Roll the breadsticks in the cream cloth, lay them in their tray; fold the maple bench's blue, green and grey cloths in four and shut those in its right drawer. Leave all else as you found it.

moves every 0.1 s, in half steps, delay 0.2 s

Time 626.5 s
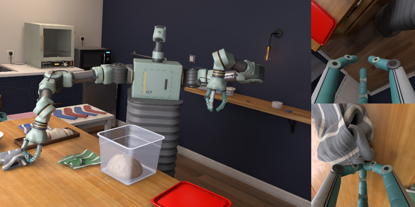C514 R373663581482597482595522524000t500491643i507505643m497501640e374585659 L577594617496600493445504583030t500523646i520488647m480489647e635555660

R500498504t500509496
Ri488492492
Rm508496495
Rt500510495i487492492
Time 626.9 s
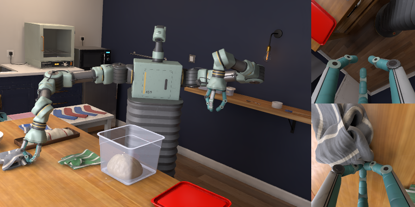C514 R372664582483597482595521524000t500491644i507505643m497501641e374585660 L577594617496600493445504583030t500523646i520488647m480489647e635555660

R502498505
hold
Ri487491492m509495495
R502496505
Rm509495494
R502496505t500511494i486491491
R500498504
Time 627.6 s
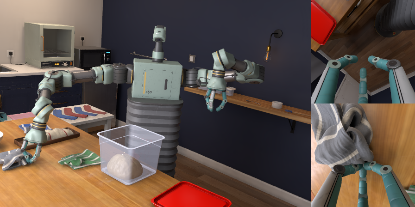C514 R372664582483597482595521524000t500491645i507505644m497501642e374585660 L577594617496600493445504583030t500523646i520488647m480489647e635555660

R500498504
Rm510495494
hold
hold
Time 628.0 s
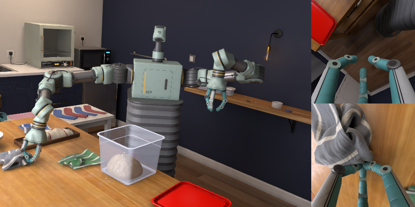C514 R372664583483597482595521524000t500491645i507505644m497501642e374585660 L577594617496600493445504583030t500523646i520488647m480489647e635555660

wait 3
R506492502
R509486504
R514480503
R516478504
R520474504
R521474506
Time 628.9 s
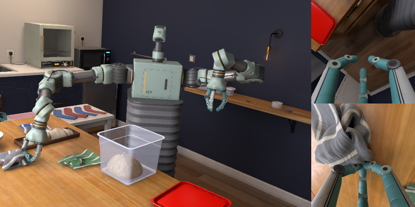C514 R373662583483597482595521524000t500491645i507505644m497501642e374584661 L577594617496600493445504583030t500523646i520488647m480489647e635555660

R521472506
R519474506
R517478505
R514482503
